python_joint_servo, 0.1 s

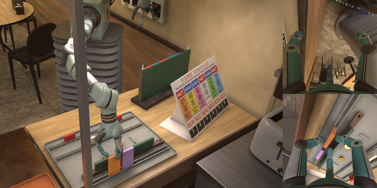R joints 72 88 -88 46 -102 78 -16, 299 -824 121, 13 -15 -98, -65 73 -20, 37, tips 0 -26 147, 23 13 147, -23 13 147. L joints -25 130 34 142 -85 75 -45, 299 260 289, 0 0 -100, 0 -100 0, 142, tips 0 82 147, 71 -41 147, -71 -41 147. Torso joints 455. Base. Camera 457 -1698 974, -6 84 -54, 99 10 5
right.servo_j([1.255, 1.528, -1.538, 0.805, -1.788, 1.364, -0.283])
right.gripper.move(0.037)
right.move_thumb(0.000, -0.026, 0.147)
right.move_index(0.023, 0.013, 0.147)
right.move_middle(-0.023, 0.013, 0.147)
left.servo_j([-0.435, 2.272, 0.590, 2.474, -1.491, 1.316, -0.786])
left.gripper.move(0.142)
left.move_thumb(0.000, 0.082, 0.147)
left.move_index(0.071, -0.041, 0.147)
left.move_middle(-0.071, -0.041, 0.147)
torso.move(0.455)
base.move(0.000, 0.000, 0.000)

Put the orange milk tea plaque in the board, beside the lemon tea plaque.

right.servo_j([1.212, 1.516, -1.555, 0.792, -1.722, 1.308, -0.271])
right.gripper.move(0.036)
right.move_index(0.022, 0.013, 0.147)
